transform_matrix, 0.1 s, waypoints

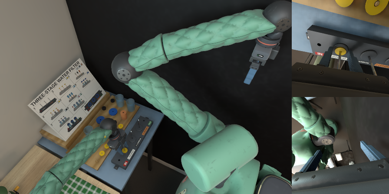R 103 -364 1523, 0 0 -100, 0 -100 0, 110. L 544 -79 929, -34 -2 -94, 6 -100 0, 42. Base. Camera 133 316 2059, 34 -54 -77, -86 -51 -2
right matrix: 1.000 0.001 -0.002 0.103 0.001 -1.000 0.001 -0.364 -0.002 -0.001 -1.000 1.523; gripper: 0.110
left matrix: 0.937 0.056 -0.344 0.544 0.053 -0.998 -0.020 -0.079 -0.344 0.000 -0.939 0.929; gripper: 0.042
base: 0.000 0.000 0.000

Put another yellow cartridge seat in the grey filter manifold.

right matrix: 1.000 0.000 -0.001 0.102 0.000 -1.000 0.001 -0.364 -0.001 -0.001 -1.000 1.523
left matrix: 0.939 0.057 -0.338 0.561 0.054 -0.998 -0.020 -0.067 -0.339 0.000 -0.941 0.941
